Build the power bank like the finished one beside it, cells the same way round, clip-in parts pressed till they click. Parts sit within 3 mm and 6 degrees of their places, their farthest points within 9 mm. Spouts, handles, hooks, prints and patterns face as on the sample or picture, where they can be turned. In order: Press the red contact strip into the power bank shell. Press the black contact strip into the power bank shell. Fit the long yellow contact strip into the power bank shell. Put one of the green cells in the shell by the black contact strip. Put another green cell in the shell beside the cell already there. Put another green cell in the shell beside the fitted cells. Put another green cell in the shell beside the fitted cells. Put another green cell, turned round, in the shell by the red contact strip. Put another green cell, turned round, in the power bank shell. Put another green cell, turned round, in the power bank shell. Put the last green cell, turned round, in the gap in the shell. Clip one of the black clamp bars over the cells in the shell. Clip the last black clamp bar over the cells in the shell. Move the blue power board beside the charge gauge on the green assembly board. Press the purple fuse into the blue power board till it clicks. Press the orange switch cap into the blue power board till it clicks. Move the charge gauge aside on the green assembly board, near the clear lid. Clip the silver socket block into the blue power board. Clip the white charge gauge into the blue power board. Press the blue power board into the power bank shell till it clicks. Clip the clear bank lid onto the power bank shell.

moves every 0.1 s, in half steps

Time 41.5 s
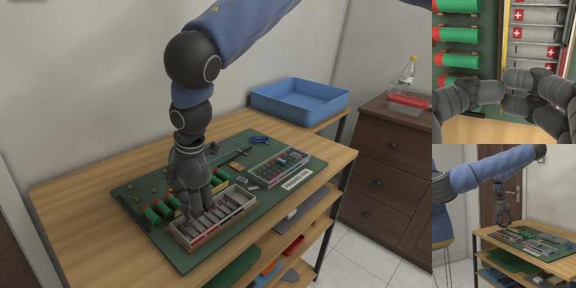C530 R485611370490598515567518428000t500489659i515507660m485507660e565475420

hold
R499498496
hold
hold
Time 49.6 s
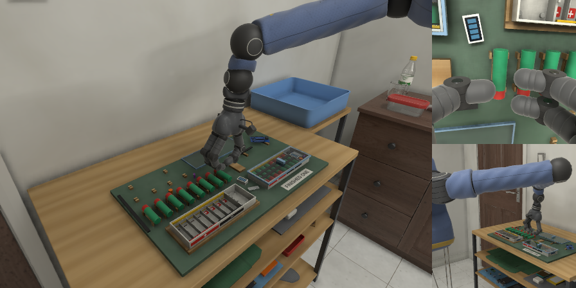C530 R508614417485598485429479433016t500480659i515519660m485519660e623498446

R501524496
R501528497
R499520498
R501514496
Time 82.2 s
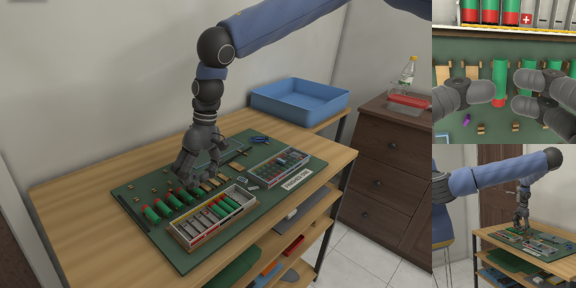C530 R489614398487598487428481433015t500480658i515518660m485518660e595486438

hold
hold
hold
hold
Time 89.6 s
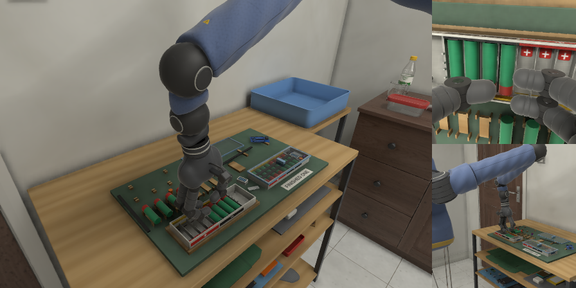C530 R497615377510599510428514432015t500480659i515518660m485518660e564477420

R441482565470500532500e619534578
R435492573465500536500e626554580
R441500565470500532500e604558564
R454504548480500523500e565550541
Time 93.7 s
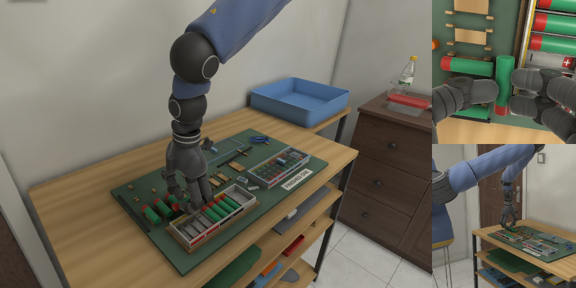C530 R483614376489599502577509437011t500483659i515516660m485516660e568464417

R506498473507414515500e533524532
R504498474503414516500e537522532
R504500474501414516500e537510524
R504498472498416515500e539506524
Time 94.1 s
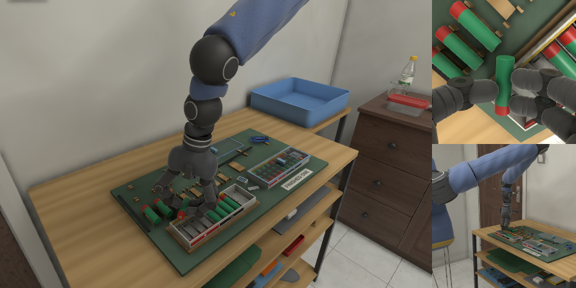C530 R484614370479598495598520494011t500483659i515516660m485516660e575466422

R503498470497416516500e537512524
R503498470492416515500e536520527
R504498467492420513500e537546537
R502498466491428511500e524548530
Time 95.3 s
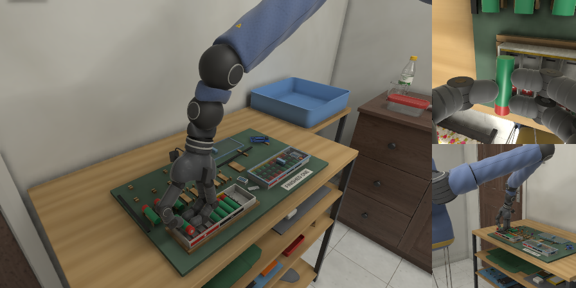C530 R485616359480593470570535562011t500483659i515516660m485516660e582474429

R497512497e495522506
R497506499e500526508
R498504501503500501500e506530513
R501506497e506532513
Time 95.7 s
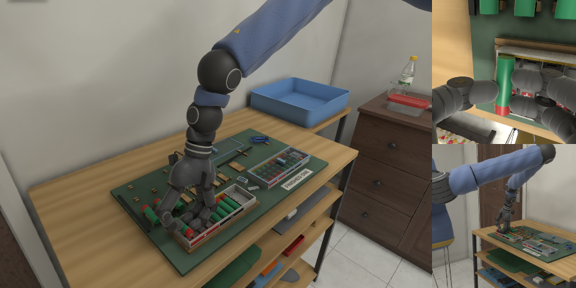C530 R484618360480593471570535563011t500483658i515516660m485516660e582478431

R503506497506500505500e507520510
R502506493509500508500
R501502496511500507500
R503500495508500506500
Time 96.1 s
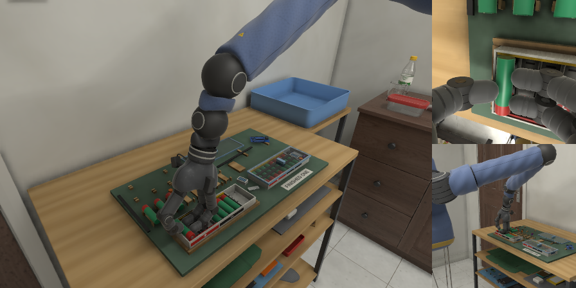C530 R484619359476594476568534565011t500483658i515516660m485516660e582480431

R501498496
hold
R499498498
hold
Rt500504498i500497499m500497499
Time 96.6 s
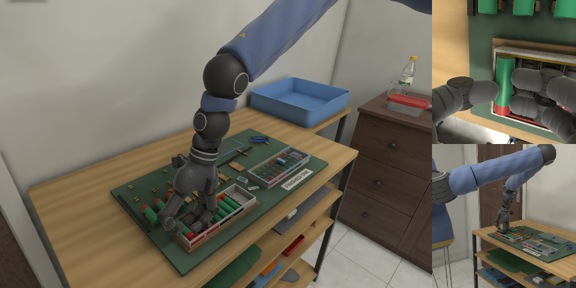C530 R484620359475594476568534565011t500483658i515516660m485516660e582480431

Rt500502499i500499499m500499499
Rt500499500i500501500m500501500
Rt500498500i500502500m500502500
Rt500497500
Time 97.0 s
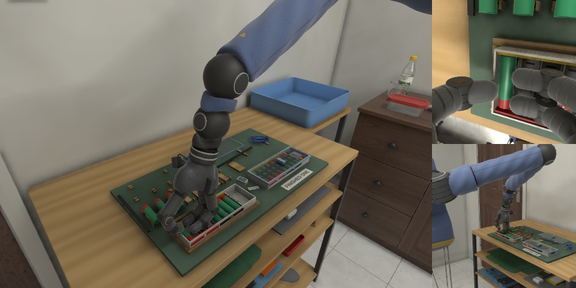C530 R484620359475594476568534565013t500482659i515517660m485517660e582480431

hold
hold
R499494498
R499490498
R497480499
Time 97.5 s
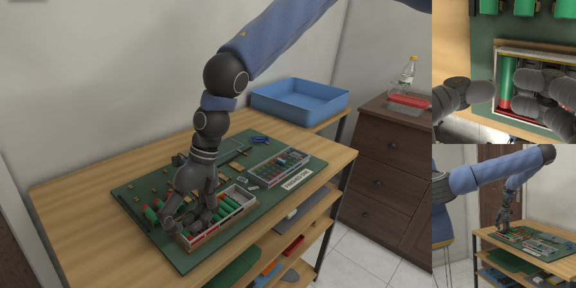C530 R484619359475594476568534565016t500480659i515518660m485518660e582480431

R492472502503500497500
R471472513512500486500
R450480526522500476500
R433488533532500467500e369480415
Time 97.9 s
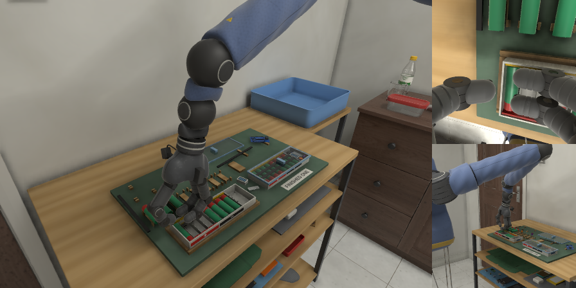C530 R479614363483597483570524567016t500480659i515518660m485518660e573473424

R431494534538500461500e355518411
R434498531536500462500e359536410
R442498529532500467500e370522398
R453500525526500475500
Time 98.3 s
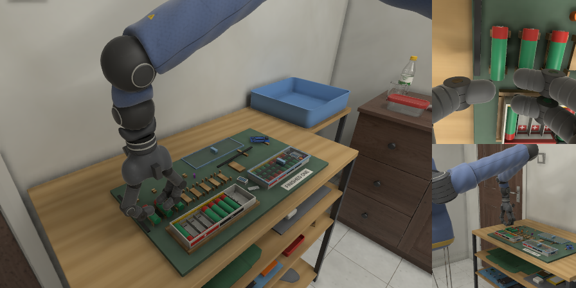C530 R466614371508599506572490569016t500480659i515518660m485518660e546476406

R466502517519500486500
R480502510
R493502504504500499500
R500500500502500499500
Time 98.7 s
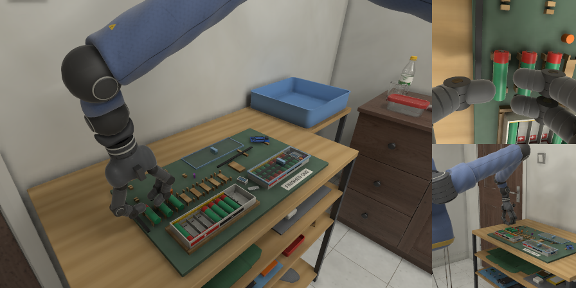C530 R462615374515598513571480567016t500480659i515518660m485518660e538477397

hold
hold
R499506498
R502520499
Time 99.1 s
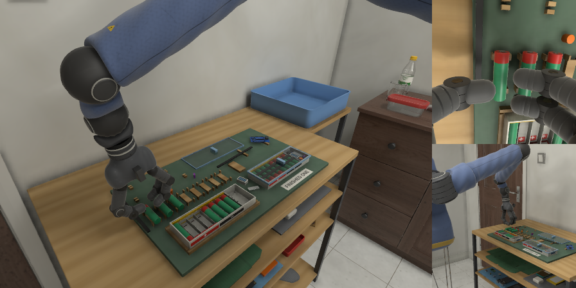C530 R461615374515598514571480567016t500480659i515518660m485518660e537477397

R502528499
R499524498
R499518496
R501512496
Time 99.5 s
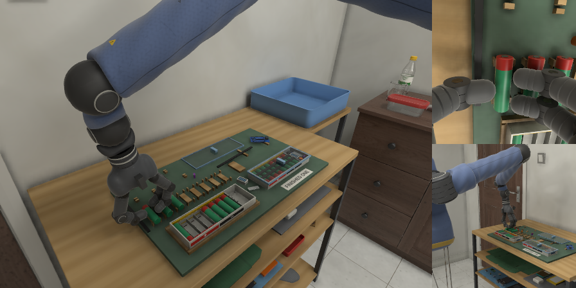C530 R462621374515598514571480567016t500480659i515518660m485518660e536481397

R501506497
hold
hold
hold
Rt500506500i500494500m500494500
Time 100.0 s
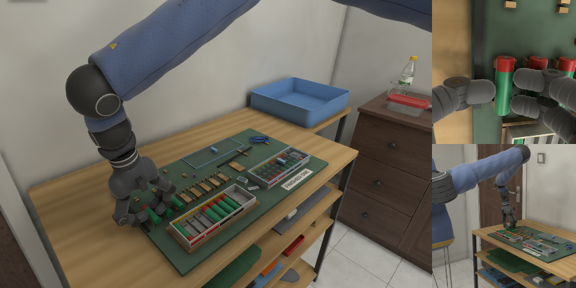C530 R462622374515598514571480567016t500480659i515518660m485518660e536481397

hold
Rt500505500i500494500
Rt500501499i500498499m500498499
Rt500503497i500497497m500497497
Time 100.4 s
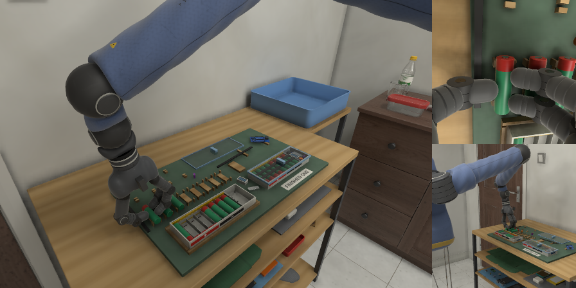C530 R462621374515598514571480567010t500482660i515515662m485515662e536481397

Rt500505496i500496497m500496497
hold
R499494498
R499486498
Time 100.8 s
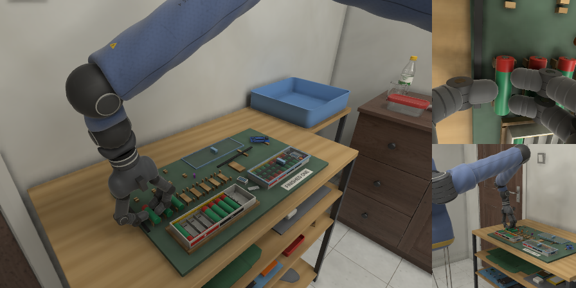C530 R462621374515598514571480567011t500482659i515516661m485516661e536481397

R499470498
R505460494500508500500
R516464491502530499500
R526474488502554499500
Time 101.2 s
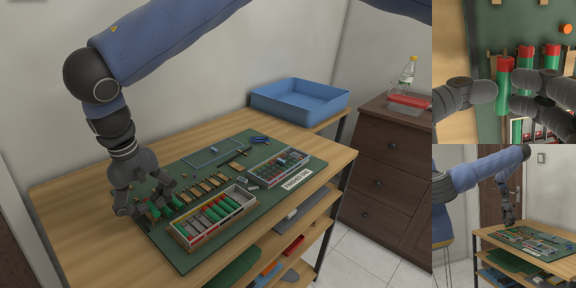C530 R464615373517598512580479557011t500482659i515516661m485516661e538478398

R527488487502574499500e515510521
R527494487503584501500e514504517
R526498488502588499500e518518526
R522498491502588499500e526526536
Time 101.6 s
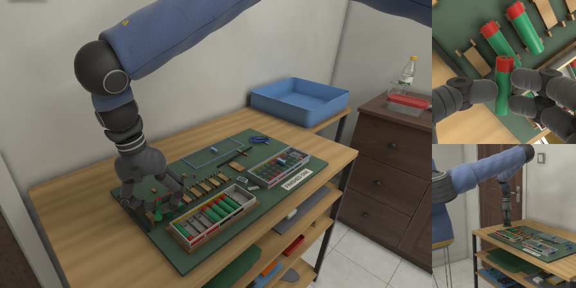C530 R469614371520598502598480501011t500482659i515516661m485516661e542480404

R521500493502590499500e527516532
R520496492504588499500e532518536
R522496489501588497500e540538548
R520498490501588497500e546548555
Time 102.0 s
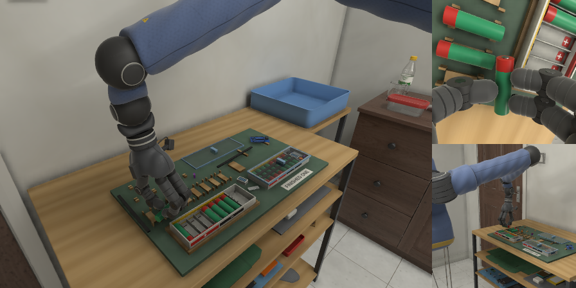C530 R473614369519598491579479442011t500482659i515516661m485516661e550484412

R520500492501590497500e551552555
R520498490501590497500e555552554
R522498489501590497500e558552553
R522498489501588497500e562550552
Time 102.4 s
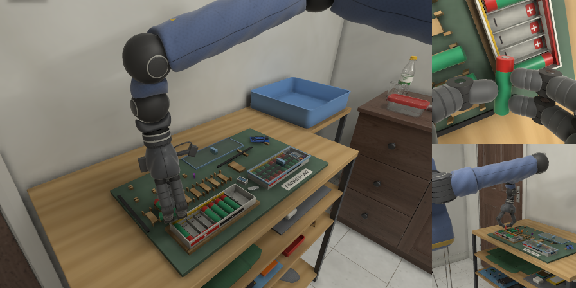C530 R478614367511598482528480406011t500482659i515516661m485516661e561494423

R524498488501588497500e560548546
R524498488499588496500e562548544
R526498488499590496500e563548541
R526498488499588498500e564544539
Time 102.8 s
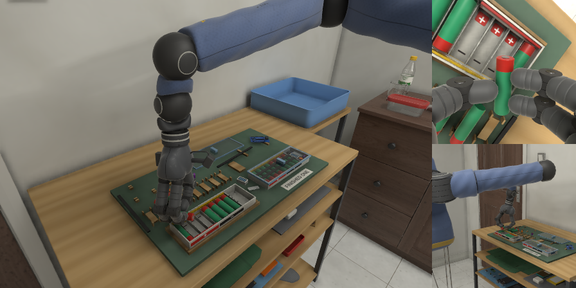C530 R482614366500598478466480408011t500482659i515516661m485516661e574503432

R529498487499582498500e561536533
R529500485497570499500e549532524
R523502487499550498500
R515504489499530498500
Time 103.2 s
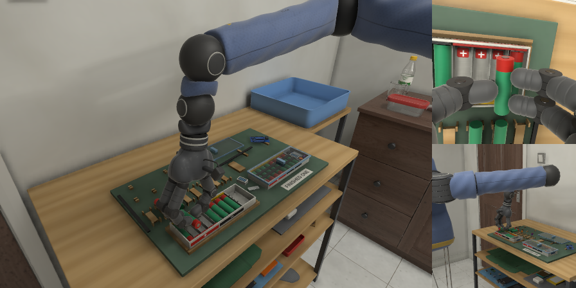C530 R487614363491598480430480432011t500482659i515516661m485516661e583509437

hold
R503500497
hold
hold
R501504497
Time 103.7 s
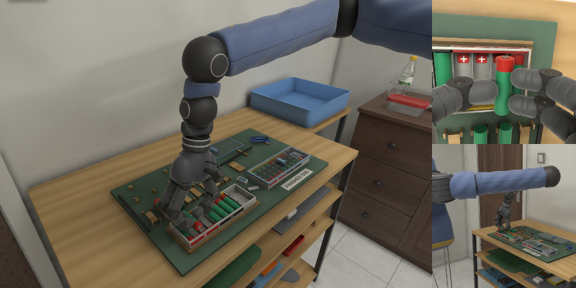C530 R488615363491597480427480434011t500482659i515516661m485516661e584510438

R501512497
R500512500
R498506501
R497504499501500502500
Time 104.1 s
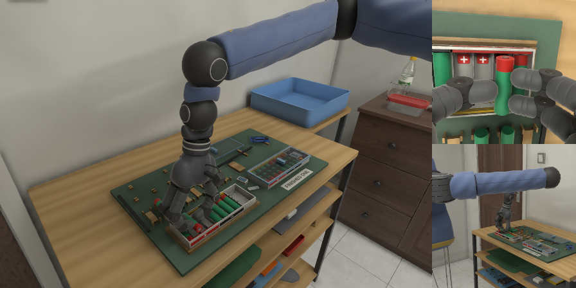C530 R488617364491597480428480434011t500482659i515516661m485516661e584511438

R499506496503500503500
R503510495506500506500
R503512495509500508500
R503510495509502508500
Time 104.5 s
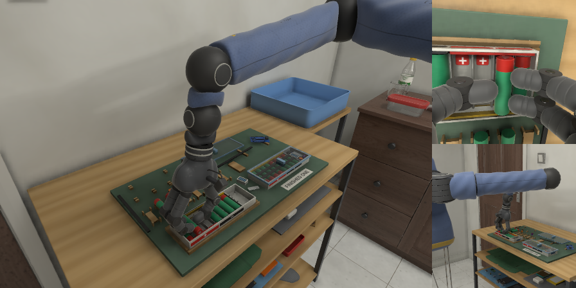C530 R488620363487598483428479433011t500482659i515516661m485516661e585513438

R501506496506500506500
R501502497503500503500
hold
R499498498
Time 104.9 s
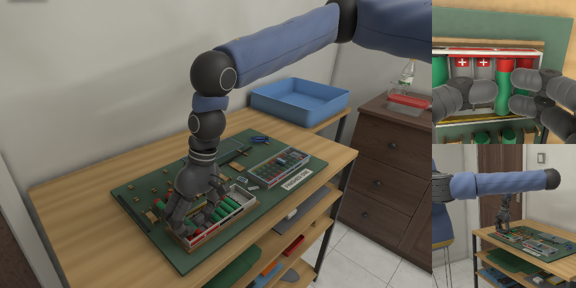C530 R488621363485598486429479433011t500482659i515516661m485516661e585513438

hold
Rt500504497i500497498m500497498
Rt500501499i500499499m500499499
Rt500499500i500501500m500501500
Rt500498500i500503500m500502500
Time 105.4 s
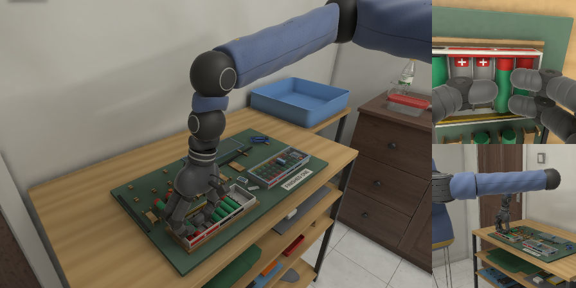C530 R488621363485598486429479433011t500482659i515516660m485516660e585513438

Rm500504500
Rm500503500
Rt500499500
R501494497
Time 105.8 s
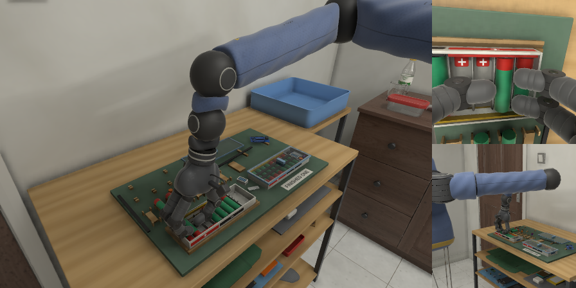C530 R488621363485598486429479433016t500480659i515518661m485519660e585513438

R499490498
R498476501
R492466509
R476466537m500499500e509476503
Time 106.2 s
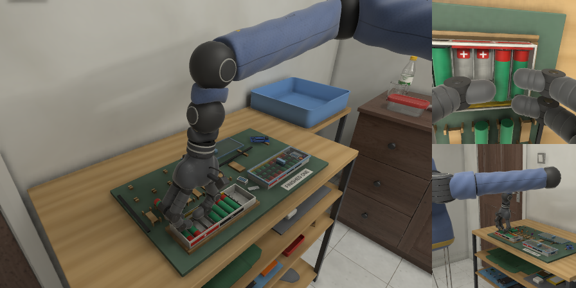C530 R487616365484598486429479433016t500480659i515518661m485519660e586511439

R460474567e506476500
R450484587
R451494584
R460500567
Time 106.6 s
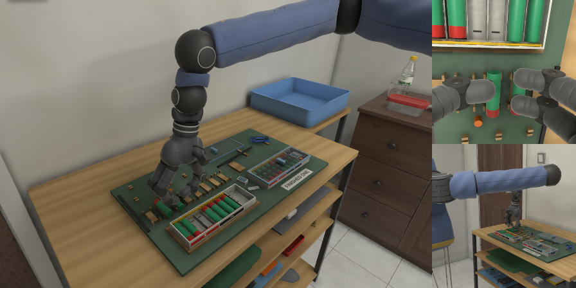C530 R477614382485598485429479433016t500480659i515518661m485518660e586508439

R475504541
R489504518
hold
hold
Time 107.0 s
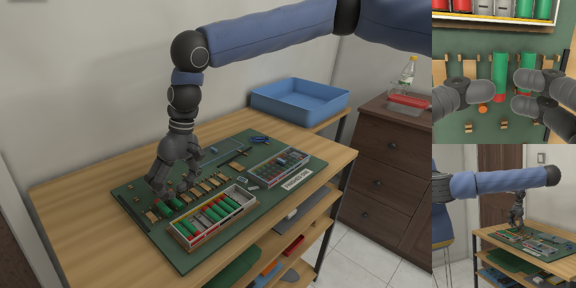C530 R475615386485598486429479433016t500480659i515518661m485518660e586508438

hold
R499510498
R497524499
R499528498
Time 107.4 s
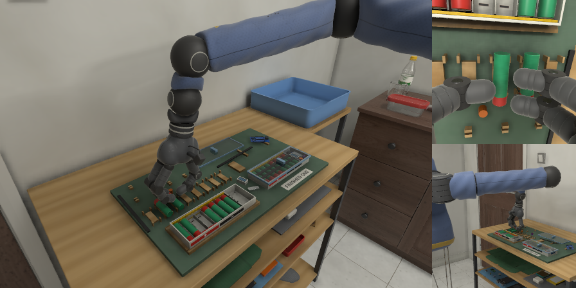C530 R475618387485598486429479433016t500480659i515518661m485518660e585510438

R501522497e495512497
R501514497
R501510497
R499502498
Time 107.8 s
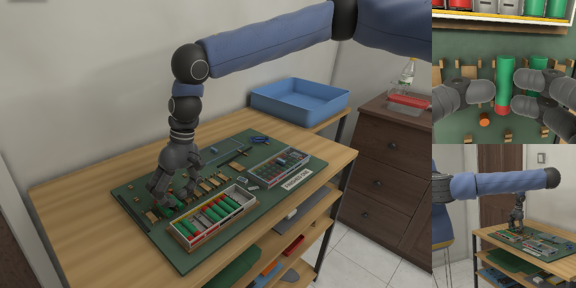C530 R475622387485598486429479433016t500480659i515518661m485518660e585512438

hold
hold
hold
Rt500505500i500494500m500495500
hold
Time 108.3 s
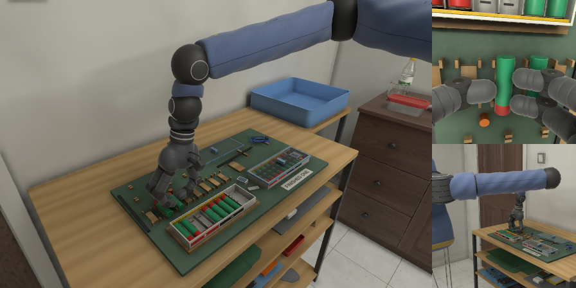C530 R475622387485598486429479433012t500482659i515516661m485516661e585512438

Rt500505500i500494500m500495500
Rt500501499i500499499m500499499
Rt500503497i500498498m500498498
Rt500505496i500497497m500497497
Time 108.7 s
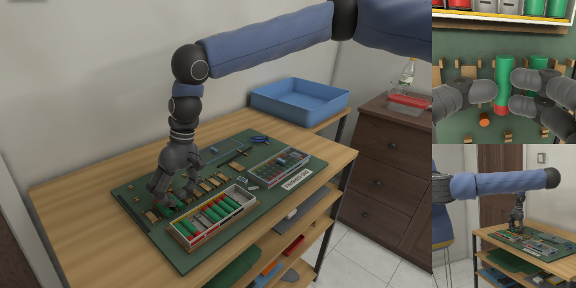C530 R475622387485598486429479433011t500482659i515515661m485515660e585512438

R499496498
R499492498t500506497i500496498m500496498
R501484496500496500500
R501472496502488499500
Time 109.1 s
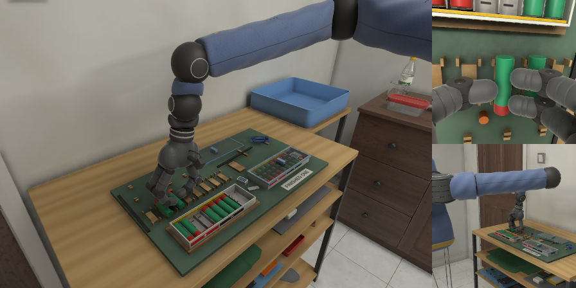C530 R475620387485598485430479432011t500482659i515515660m485515660e585511438

R504466492504470499500
R510468484505444496500
R514476479508424498500e469454482
R516480476510412499500e464448478
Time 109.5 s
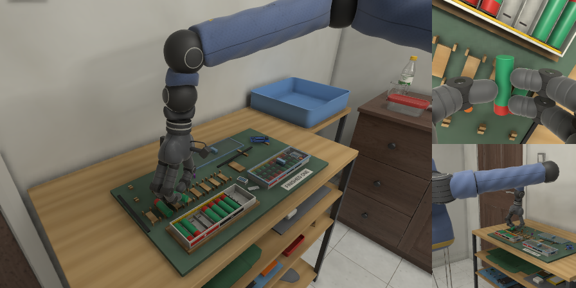C530 R477614384492599485465483408011t500482659i515515660m485515660e582504436

R518486476510408499500e464454478
R516490478508408500500e468458478
R515490481509406503500
R517494480508406504500
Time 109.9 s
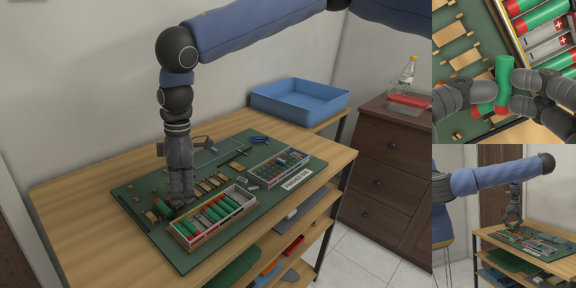C530 R480613380499599489522489403011t500482659i515515660m485515660e575494432

R516494478508406506500
R514494479506408506500e487464485
R515494481505408509500e496464489
R517496480503406510500e502470493
